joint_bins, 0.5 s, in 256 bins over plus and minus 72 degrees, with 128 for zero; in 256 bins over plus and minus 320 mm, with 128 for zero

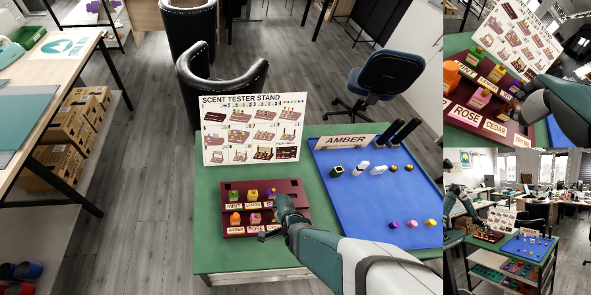R joints -79 27 130 -19 -1, 141 481 92, 2 8 -100, 18 98 8, 10, tips 14 35 123, 23 60 125, 3 60 124. Torso joints 692. Base. Head 87 53. Camera -57 246 777, 3 61 -79, 100 -5 0

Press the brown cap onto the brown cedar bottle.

128 130 128 126 128 2 128 128 128 128 128 128 128 128 128 128 128 128 128 128 128
